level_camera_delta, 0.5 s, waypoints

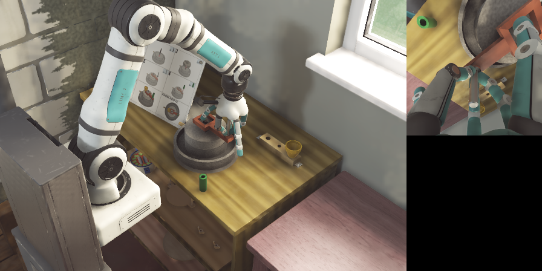R 75 1038 1221, -7 99 9, 80 0 61, 5, tips 0 -10 146, 90 -29 145, 7 9 146, -6 9 146, -100 -32 140. Base. Camera 1199, 0 66 76, 100 0 0

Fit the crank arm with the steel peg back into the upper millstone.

R500506499500500500514t500528479i500500500m484476479r515477480l500500501
